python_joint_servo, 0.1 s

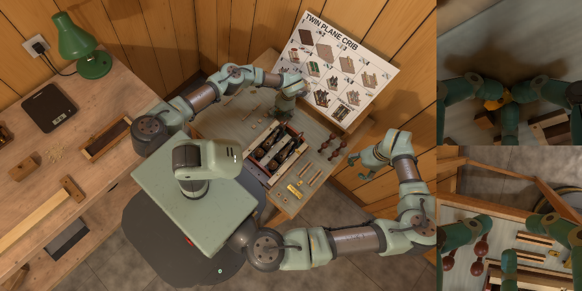R joints 96 44 -109 83 -110 91 26, 559 -312 146, 0 1 -100, -96 26 0, 39, tips 0 -28 146, 24 14 147, -24 14 146. L joints 77 7 -104 46 -112 82 -69, 618 86 1, 0 0 -100, 7 -100 0, 12, tips 0 11 133, 14 -8 133, -14 -7 133. Torso joints 430. Base. Camera -53 -159 1153, 28 27 -92, 70 -72 0
right.servo_j([1.679, 0.775, -1.900, 1.450, -1.926, 1.581, 0.446])
right.gripper.move(0.039)
right.move_thumb(0.000, -0.028, 0.146)
right.move_index(0.024, 0.014, 0.147)
right.move_middle(-0.024, 0.014, 0.146)
left.servo_j([1.339, 0.124, -1.819, 0.805, -1.963, 1.431, -1.208])
left.gripper.move(0.012)
left.move_thumb(0.000, 0.011, 0.133)
left.move_index(0.014, -0.008, 0.133)
left.move_middle(-0.014, -0.007, 0.133)
torso.move(0.430)
base.move(0.000, 0.000, 0.000)

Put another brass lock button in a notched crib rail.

right.gripper.move(0.040)
right.move_middle(-0.024, 0.014, 0.147)
left.servo_j([1.338, 0.124, -1.819, 0.803, -1.962, 1.431, -1.209])
left.gripper.move(0.010)
left.move_thumb(0.000, 0.006, 0.133)
left.move_index(0.014, -0.008, 0.132)
left.move_middle(-0.013, -0.007, 0.133)
